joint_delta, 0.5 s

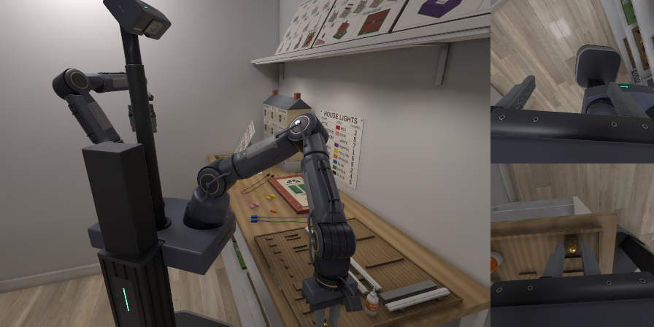R joints 92 40 -51 89 53 58 -15, -198 -590 919, 0 0 -100, -58 82 0, 24. L joints -6 -9 -4 99 -21 91 2, 321 310 1231, 0 0 -100, 0 -100 0, 110. Torso joints 588. Base. Camera -693 -589 1471, 89 34 -32, 34 -94 -3

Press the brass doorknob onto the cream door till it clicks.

R500501501500500499500476 L500500500499500501500500 B500500500
